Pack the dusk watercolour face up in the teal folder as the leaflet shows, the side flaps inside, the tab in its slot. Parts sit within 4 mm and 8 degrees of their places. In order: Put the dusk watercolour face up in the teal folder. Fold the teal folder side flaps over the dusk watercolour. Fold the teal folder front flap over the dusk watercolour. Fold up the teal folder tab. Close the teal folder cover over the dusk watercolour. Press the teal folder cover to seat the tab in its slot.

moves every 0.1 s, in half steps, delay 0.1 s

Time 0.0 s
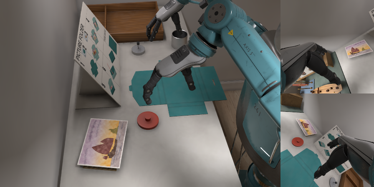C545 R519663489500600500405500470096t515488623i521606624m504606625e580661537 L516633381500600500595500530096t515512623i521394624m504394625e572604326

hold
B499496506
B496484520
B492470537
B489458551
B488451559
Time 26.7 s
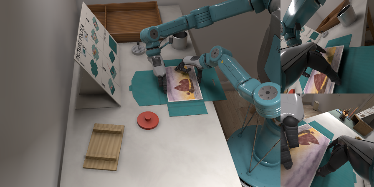C545 R520730493518598502509500400062t515492623i516595626m506544574e565684553 L547728504484598508581517444074t518514621i516394624m506456575e601680419

hold
Ri502500500
L496500498
Ri501500500
Ri501499500
hold
hold
hold
Ri501498501
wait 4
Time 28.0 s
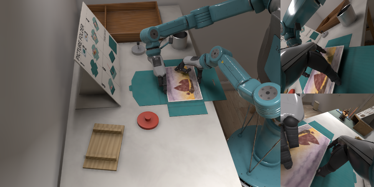C545 R520730493518598502509500400063t515492623i516596626m506544574e565684553 L547728504484598508581517444074t518514621i516394624m506456575e601680419

hold
hold
Ri502499500
hold
Ri502500500
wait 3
Ri501499501
Ri501498501
hold
Ri501499500
Ri501500500
hold
Ri501500500
Ri501501500
R503502497 L496498495
R502500496 L498498494
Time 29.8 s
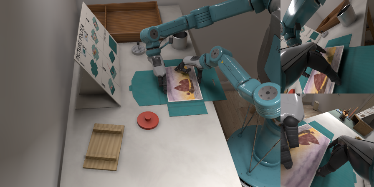C545 R520730493518598502509500400063t515492623i515597626m506544574e565684553 L547728504484598508581517444074t518514621i516394624m506456575e601680419

R500502497 L499498496
R499502498i502501500 L500500497
R497502500 L502500499
R497502500i501501499 L503500500
R496500498i500502499 L504500499
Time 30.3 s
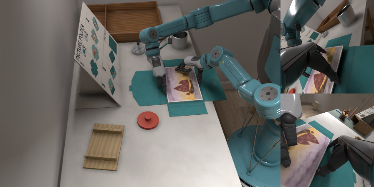C545 R519730492519598502510500400063t517493623i517598626m506544574e564683552 L548728504484598508581517444071t516512622i516394624m506456575e601680418

R494500500 L504500499
R493498498500500500500 L506498500
R492490499i500499500 L508490501t501498501
R492478499i499503499 L508478501t503500501
R494464500t497497500i499506499 L507464499t502503501
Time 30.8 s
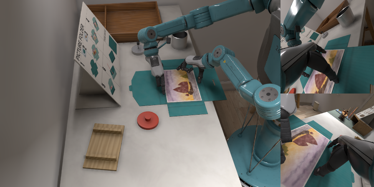C545 R517729492519598502510500400064t519492623i517599625m506544574e563682550 L549726504484598508581518444068t514508623i516394624m506456575e601680417

R496454498t496496500i499506499 L506454500t501504500
R497456500t497496500 L503456500t499503500
R498470501i500501500 L500470500
R498486501 L500486500t500501500
R500496500
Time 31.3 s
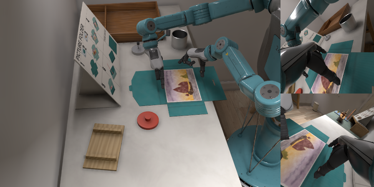C545 R516719492519598502510500400072t515488623i515605624m506544574e562678551 L550717504484598508581518444072t515512623i516394624m506456575e600676416

hold
hold
hold
R503516500498500504500 L496516501
R506530500498500510500 L493532501500500497500
R507538502499502511500 L492540499500502494500
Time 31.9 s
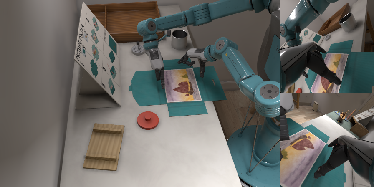C545 R517721492517599501510500400072t515488623i516604624m506544574e562679551 L550719504484598508581517444072t515512623i516394624m506456575e600676417

R507536502499502511500 L493538501
R504532502 L497534500e503510503
R501526502500500503500 L500528500
R503518500 L496518498
R506510500 L494510500
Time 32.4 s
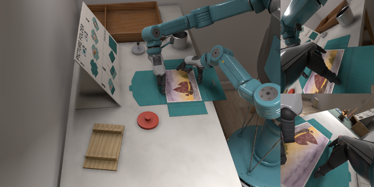C545 R518730492510599501509500400072t515488623i516604624m506544574e565685555 L549728504487599508581515443072t515512623i516394624m506456575e601680418

R508506501 L492504499
R508502501 L492502499
R507500499 L489500499
R506500500 L492500499
R507500502 L496500501
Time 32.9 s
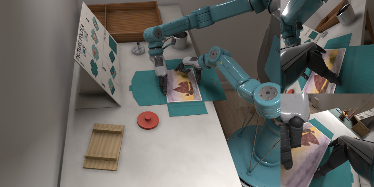C545 R520730492510599501509500400072t515488623i515604624m506544574e566686557 L546728504487599508581515443074t517514622i516394624m506456575e601680419

R507502502500498500500i500502499 L500500503500498500500t498497501
R505502503 L502502506t497496501
R504502505502498499500i501502499 L502502506
R500504503 L505500503t498495501
R496504501t502500500i502503499 L507500502
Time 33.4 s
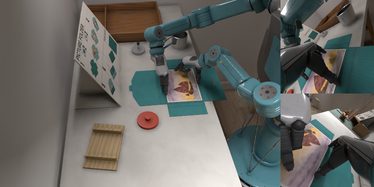C545 R520730493510599501510500400071t514488623i515604624m506544574e567686558 L547728505487599507581515444074t515514622i516394624m506456575e601680420

R490502501 L510500502
R489498502i501504499 L511496501t500498501
R490484501 L510482499
R493468498t499500500i499503499 L508468501t501502500
R495460497i499500500e490478503 L506462500500498500500
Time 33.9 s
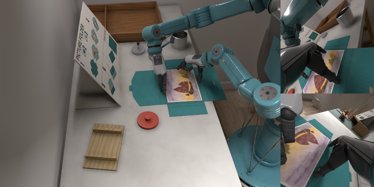C545 R518728493510599501510500400072t516488623i516606624m506544574e566685556 L549726505487599508581515444070t514510624i516394624m506456575e601680419

R494462500e490478503 L504464502
R496474501 L503474500t501501500
R498486501 L501486502
L500496500
hold
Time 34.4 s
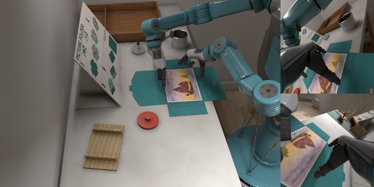C545 R517721493510599501510500400072t515488623i515606624m506544574e564681556 L550719505487599508582515445072t515512623i516394624m506456575e600677418

hold
R511504522498500501500t500510502i500495502 L496504471500514500500t500495501i500505501
R521508546495500504500t500516501i500489502 L491510444499528498500t500489502i500511502
R525510557495500504500t500515499i500489501 L488512431497534497500t500486501i500512501e507476428
R525508557497500503500t500510494i500489498 L488512431497534497500t500488498i500513495e508472435
R525508557497500503500t500509488i500489491 L490512430497534497500t500490493i500511490
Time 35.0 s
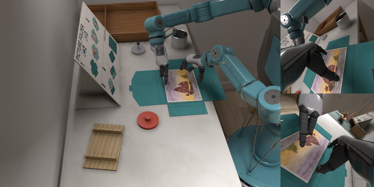C545 R521722500508600499510498400052t515502624i515595626m506544574e568683566 L549721496489599508572514432056t515502625i516405626m506456575e601674408

R526510554497500503500t500510485i500487484 L491512431497534497500t499490486i500512483
R524510556495500504500t501509494i500493495 L489510433499532498500t501488489i500506494
R524508556t500511499i501488495m500500498 L487512432499532498500t501487497i501511498m500500498
R525508557496500501500t500501496i500498494m500499500 L488512431497534497500t500498495i500501496m500500499
R525510557495500504500t500505496i501495497m500500499 L489512433497534497500t500496496i501504497m500500499
